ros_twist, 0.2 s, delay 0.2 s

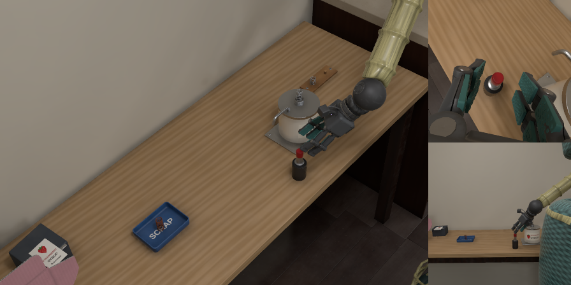R 625 10 153, 60 25 -76, 38 -92 0, 53. Base. Camera 272 1220 1502, 33 -60 -73, -91 -41 -7

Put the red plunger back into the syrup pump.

twist: {linear: {x: 0.079, y: 0.036, z: -0.098}, angular: {x: -0.02, y: 0.02, z: 0.00}}
gripper: {position: 0.043}
cmd_vel: {linear: {x: 0.000, y: 0.000}, angular: {z: 0.00}}
